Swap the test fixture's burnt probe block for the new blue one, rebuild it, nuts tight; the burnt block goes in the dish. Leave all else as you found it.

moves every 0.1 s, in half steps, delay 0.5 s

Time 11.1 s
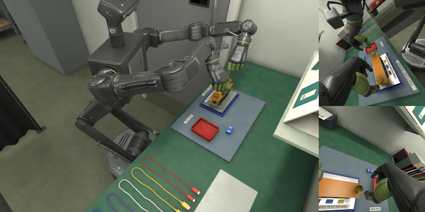C546 R563661432500600500549500413029t515517624i515577625m506544574r490540566l479539559e506609392 L586661465500600500556500583028t515483625i515423625m506456575r490460566l478460559e546632525

hold
hold
hold
R496496499
R494496497 L494496497
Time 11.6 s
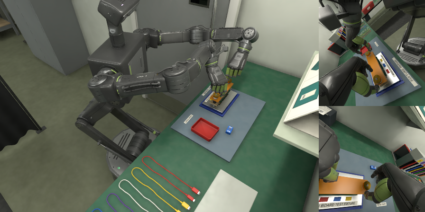C546 R563666435500600500546500411029t515517624i515577625m506544574r490540566l479539559e508612395 L586666464500600500563500578028t515483625i515423625m506456575r490460566l478460559e546634522

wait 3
R498508500t500506500i500495500 L498508500t500493500i500505500
R498520502 L498520500
R498524500i500495500 L496526499t500493500i500505500
R498522500t500504500i500495500 L496522499t500494500i500505500
R496512499t500504500i500495500 L498512500t500495500i500505500
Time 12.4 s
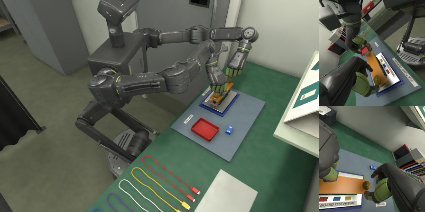C546 R563666434500600500546500411029t515517624i515577625m506544574r490540566l479539559e508612394 L586665464500600500562500578028t515483625i515423625m506456575r490460566l478460559e546634523

R496502499i500495500 Lt500500499i500505500
Rt500504500i500494500 Li500505500
R498498498t500504500i500494500 Lt500498499i500501500
Rt500499500i500497500 L496498499t501483496i502513496m500500498r500500498
Rt501514496i502486495m500500499r500500499l500500499 Lt503468490i504526490m500500497r500500497l500500498
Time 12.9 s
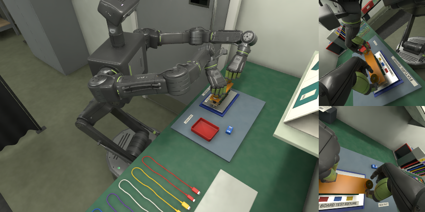C546 R563671435500600500546500411019t515523624i515570626m506544574r490540566l479539559e508615394 L586671464500600500562500578017t515475625i515429625m506457575r490460566l478460559e546637523

Rt503529490i505474489m500500497r500500497l500500497 Lt505460483i506535484m500500497l501500497
Rt504539483i507465482l501500497 Lt504464485i505531486m500500497r500500497
Rm500500497r500500497 Lt504464484i506533485m500500497r500500497l501499498
Ri503465482m500500497r500500497l501501498 Lt503463483i506534484m500500497r500500497l501499498
R496498497500496500500t507537483m500500497l501501498 L499496496500494500500m500500497r500500497l500500498
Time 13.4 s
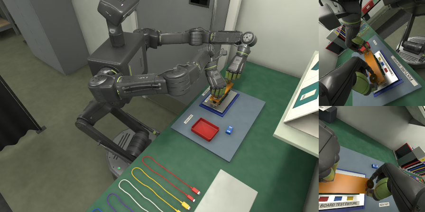C546 R563671435500600500546500411014t515525625i515565626m506544574r490540566l479539559e508615394 L586671464500600500562500578014t515474624i515433625m506457574r490460566l478460559e546638523

R496498497500468500500i506465482m500500497r500500497l500500498e494502473 L499496496500466500500m500500497r500500497l500500498e492500535
R496498497500438500500m500500497r500500497l500500498 L499496496500438498500
R498498498500424500500e483506432 L499498496500424498500m500500497r500499497l500499498
R498498500500422500500m500500497r500501497l500501498e481518430 L501498496498420500500
R498498500500422500500 L500498498498420500500
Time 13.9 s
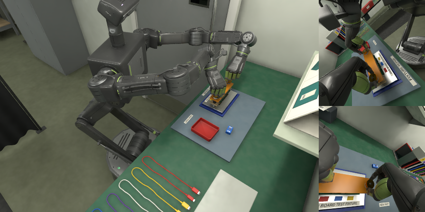C546 R563672435500600500547500412011t513528624i516564625m506544569r490540562l479540556e508615394 L586671464500600500562500578010t516471624i515435625m506456569r490460561l479460555e545638524

R498498500500422500500 L500498498500420498500m500499498r500499499l500499498
R498498500502422500500t501536484m500501498r499501499l500501499 L500498498500420498500
R496498499502422500500 L500498498498420498500
R496498499500422500500 L500498500498420498500r499498499
R496498499500428500500i507464482r500502499l500500499 L502496500500426498500
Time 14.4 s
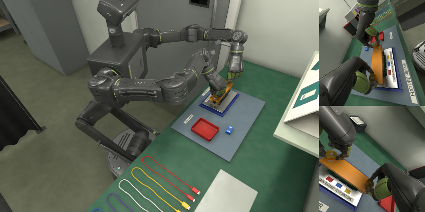C546 R563672434500600500585500447011t518528624i515564625m507544566r491540558l479540553e505616381 L586671464500600501514499599010t516471624i515435625m506456565r490459557l478459552e541639539

R496496497502456498500 L502496502500452500500
R496498497502484500500
L502496502500496498500
hold
R496498497500502500500
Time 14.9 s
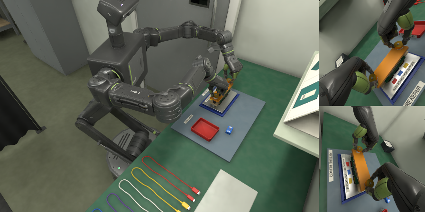C546 R563672435500600499598500519011t517529624i515564625m507545563r490542556l478542551e498620366 L585671464500600500444500583010t516470624i515435625m506455563r490458556l478458551e537638549

hold
hold
R514498490500508502500t500528490i505471488 L501496484500506500500t501472489i504527489
R531496485500516502500t500510497i502490497 L501496466500514500500t500490497i501510497e515494472
R547496487498520500500t499501499i499503500 L515496456500518498500t500501500i497494501
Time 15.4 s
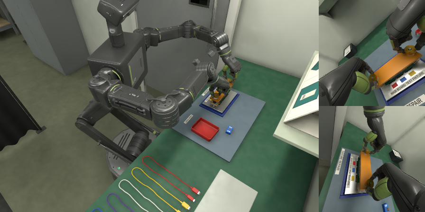C546 R563672435500600500592500539011t517529624i515564625m507545563r490543556l478542551e496621363 L586671463500600500428500569010t516470624i515435625m506455563r490457556l478458550e537637549

R557500497498522498500t499501499i498507501 L534498455500518498500t498511502i493479506
R552500516500522498500t500505499i498513502 L540502468500520500500t498513502i496483503
R531500533502520500500t504496499i499515500m500499505r500498504l500499504 L536498490500520500500t499517501i498485501m500501505r500502504l500502504
R501496535500520500500t504492500i500511500m500498507l500499503 L522494512500518500500m500502507r500501504l500501503
R476494524498520500500t500493500m500499509r500498507l501498506 L506492525500518500500t499508500m500502508r500502507l501502506
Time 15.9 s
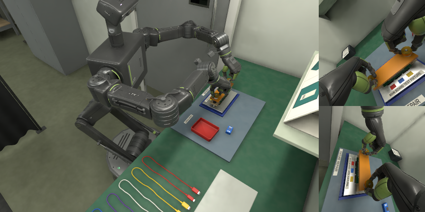C546 R565671434500600500594500534014t518524625i517561625m507545563r490543556l478542551e497621364 L584671460500600500431500573000t518463622i523453619m506455563r490457556l478458550e538637547

R460498510500520500500t500493501r500500504l500500503 L489496533500518498500t498506500m500500506l501501502
R454500495500520500500t499491501m500501504r500500504l500500503 L474498536500518500500t498509501m500499504r500500504l501502503
R459500477500520500500t497488501r500500502l500500502 L461500526500518500500t501512501i500499500r500500502l501501503
R470500463500520500500t495488501r500500502 L454500509500518500500t503512501r500500502
R491500456500520502500t494493500m500500501r500500502 L458498485500518500500t504506500m500500501r500500502
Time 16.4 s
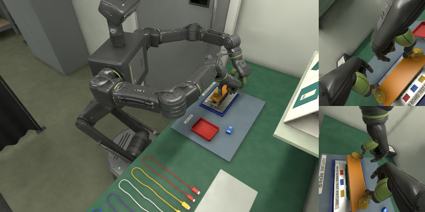C546 R575671437500600500599500517024t515521624i515576625m507544567r490542559l478541553e502620373 L594671454499600500446500584024t517480624i515424625m506457567r490459559l478459553e542637538

R514500462500518502500t498501500l501500501 L473498469502518500500t501500500l500500501
R532500477t500504500r500499501 L490500460502514502500t501496500r500500501
R540498492498504500500t501505500r500499501 L506500461500510502500t500495500
R537498510t502506500l500499501 L521498469t498493500
R526498526t505507500 L533496483t496492500
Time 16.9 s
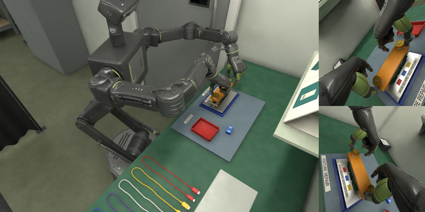C546 R566671436501600500600499499034t516512625i515578625m507544573r490541564l478540558e500618370 L588671462500600500461501592033t514487624i515422625m506456573r490459564l479461558e539638545

R506498537t507507500 L536498506t493493500
R483498540t508504500 L526498528t493497500e499492506
R463498530t508499500 L505496541t496500500
R449498516t507494501 L488496547t496504500
R451500492t503489501 L472498536t499509500
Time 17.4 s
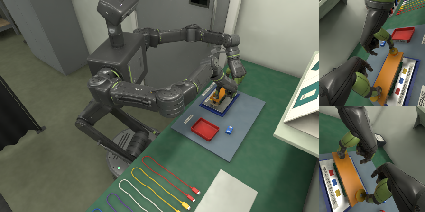C546 R574671431500600499600500490033t509513624i515578625m507544574r490540566l479539559e503619375 L587671451499600500472500596032t520486624i515422625m506456574r490459566l479461559e543639536

R464500474t498487502 L461498518t502511501
R486500461t495488501 L461498492t505509501
R509498459t493492500 L470498471t506505501
R531498473t494497500 L490500460t505501500
R542498491t495501500 L509500457t503498500
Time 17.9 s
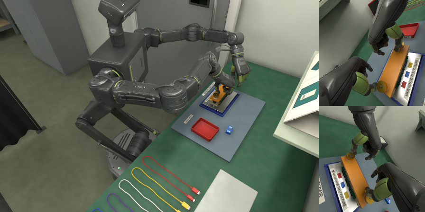C546 R571671438500600500600500490020t521526623i515578625m507544574r490540566l478539560e503617376 L592671458500600500472500596021t511475623i515422625m506456574r490459566l479461559e541638540

R539498512t497505500 L523498467t501494500
R528498527t501510500 L533498483t498491500
R506498537t506511500 L535496508t494491499
R483498542t509509501 L528496529t492494499
R462498534t511503501 L509498544t492499499
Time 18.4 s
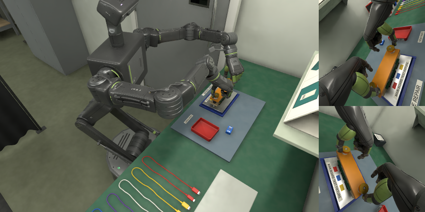C546 R569671430500600500600500490039t516507624i515578625m507544574r490540566l478539560e500618370 L584671456500600500472500596038t515492625i515422625m506456574r490459566l479461559e540639542

R446500520t511496501 L490498551t493503500
R444502495t508488502 L468500546t496509501
R449502478t501481503 L454500531t501513502e483498542
R466500474t495481502 L464498512t505510502
Rt493488500 Lt504504501
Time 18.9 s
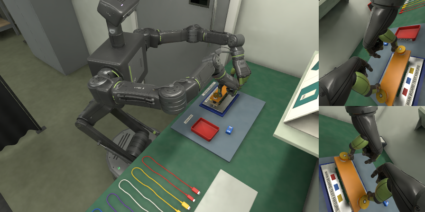C546 R574671435500600499600500490021t510525623i515578625m507544574r490540566l478539560e503618376 L592671454499600500472500596023t517478623i515422625m506456574r490459566l479461559e542639537

Rt495498500 Lt503500500
Rt496504500 Lt502498500
hold
hold
R494496499 L496494499
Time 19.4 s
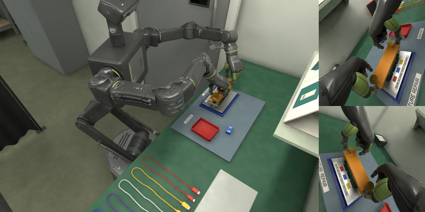C546 R564671435501600499600499490031t520515625i515578625m507544574r490540566l478539560e500617371 L586671463500600500472500596031t512485624i515422625m506456574r490459566l479461559e539638546

L498494500
L498496500
R498498500
hold
hold
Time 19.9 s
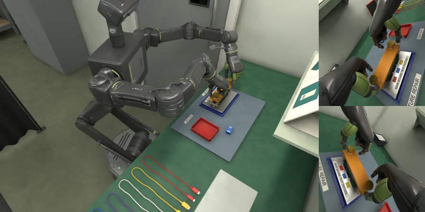C546 R564671434500600499600500490031t515515625i515578625m507544574r490540566l478539560e500617371 L586671462500600500472500596031t515485624i515422625m506456574r490459566l479461559e539638546

R510498485 L489498482
R526498474 L486498463
R538498478 L493498454
R542498491 L507496455
R539498510t502507500 L524498465t500494500
R530498527t505509500 L535498481t497492499
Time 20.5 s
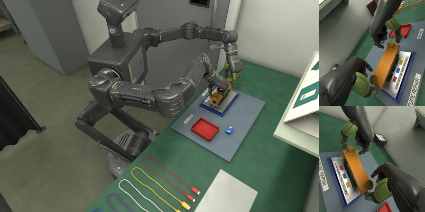C546 R564671434500600499600500490031t515515625i515578625m507544574r490540566l478539560e500617371 L586671463500600500472500596031t515485624i515422625m506456574r490459566l479461559e539638546

R508498538t508509500 L535498508t494493499
R483498542t509505500 L528498529t492497499
R462498532t509500500 L507498544t493501500
R448500518t507494501 L488498547t496504501
R450500494t503489501 L472498538t499509501
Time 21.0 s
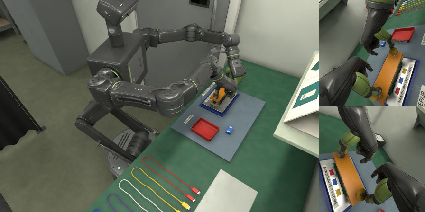C546 R573671430500600499600500490036t509510624i515578625m507544574r490540566l478539560e502618373 L586671452499600500472500596035t521489625i515422625m506456574r490459566l479461559e542638538

R464500474t498487501 L460498520t502511501
R488498462t496490501 L461498492t505508501
R512498463t495494500 L472498471e503496494
R532500477t495498500 L490500460t504500500e510496477
R542498491 L509498459t503497500e514496466
